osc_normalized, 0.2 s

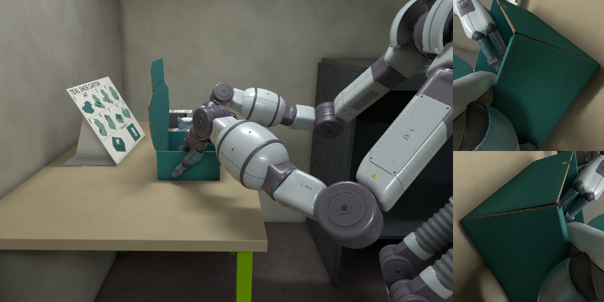R 867 -193 810, 66 9 -75, -19 98 -5, 46, tips 21 25 153, 30 92 154, 6 90 154. L 817 57 807, 57 14 -81, -24 97 -1, 3, tips 20 -51 151, 29 -74 153, 5 -75 155. Base. Camera 441 1115 1217, 19 -94 -29, -98 -20 1

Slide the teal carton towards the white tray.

[0.008, -0.016, 0.083, 0.067, -0.059, 0.042, 0.25, 0.000, 0.000, 0.000, -0.002, -0.006, -0.002, 0.000, 0.000, 0.000, 0.000, 0.000, 0.000, 0.000, 0.000, 0.000, 0.99, 0.000, 0.000, 0.000, 0.000, 0.000, 0.000, 0.000, 0.000, 0.000, 0.000, 0.000, 0.000]
